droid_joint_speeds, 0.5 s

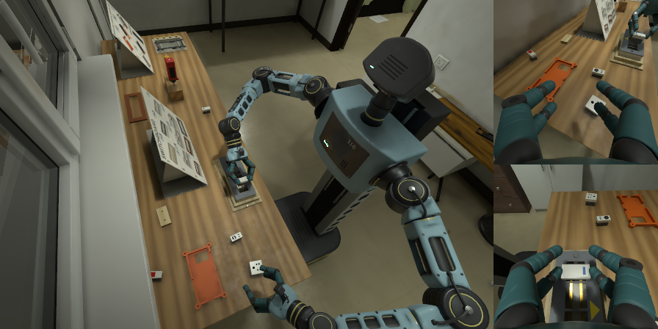R joints 46 65 -62 113 114 -53 27, 415 -109 116, 0 78 -62, 100 0 0, 36, tips 19 -26 131, 19 26 131, -19 27 131, -19 -28 131. L joints 63 77 -78 96 141 -46 12, 520 263 149, 36 -77 -53, -91 -42 0, 57, tips 19 37 131, 19 -37 131, -19 -38 131, -19 37 131. Torso joints 637. Base. Camera 658 336 933, -28 -51 -81, -92 38 9

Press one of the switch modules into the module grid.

[-0.09, -0.05, -0.04, -0.08, -0.04, 0.07, -0.12, 0.68, 0.000, 0.000, 0.000, 0.000, 0.000, 0.000, 0.000, -0.002, 0.000, 0.000, 0.002, 0.000, 0.00, 0.00, 0.00, 0.00, 0.00, 0.00, 0.00, 0.49, 0.000, 0.000, 0.000, 0.000, 0.000, 0.000, 0.000, 0.000, 0.000, 0.000, 0.000, 0.000, 0.000, 0.000, 0.000, 0.000]
